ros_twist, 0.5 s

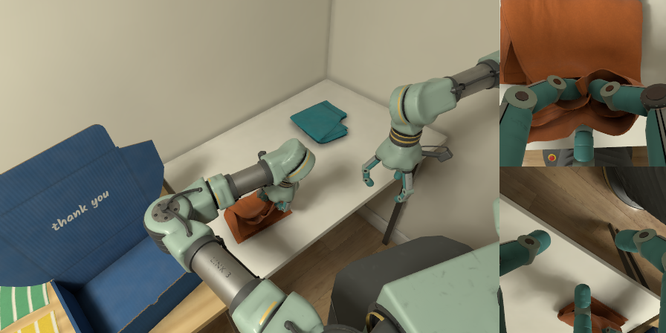R 383 -117 179, 0 0 -100, -43 90 0, 68, tips 0 -42 147, 36 21 147, -37 21 147. L 509 147 99, 35 12 -93, 67 -72 16, 6, tips 0 15 142, 9 -3 143, -8 -3 142. Base. Camera -13 298 785, 70 -13 -71, -29 -95 -11

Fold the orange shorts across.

right_twist: {linear: {x: 0.000, y: 0.000, z: 0.000}, angular: {x: 0.00, y: 0.00, z: 0.00}}
right_gripper: {position: 0.068}
right_thumb: {thumb_x: 0.000, thumb_y: 0.000, thumb_z: 0.000}
right_index: {index_x: 0.000, index_y: 0.000, index_z: 0.000}
right_middle: {middle_x: 0.000, middle_y: 0.000, middle_z: 0.000}
left_twist: {linear: {x: -0.034, y: -0.008, z: -0.042}, angular: {x: 0.08, y: -0.22, z: -0.01}}
left_gripper: {position: 0.019}
left_thumb: {thumb_x: 0.000, thumb_y: 0.000, thumb_z: 0.000}
left_index: {index_x: 0.000, index_y: 0.000, index_z: 0.000}
left_middle: {middle_x: 0.000, middle_y: 0.000, middle_z: 0.000}
cmd_vel: {linear: {x: 0.000, y: 0.000}, angular: {z: 0.000}}
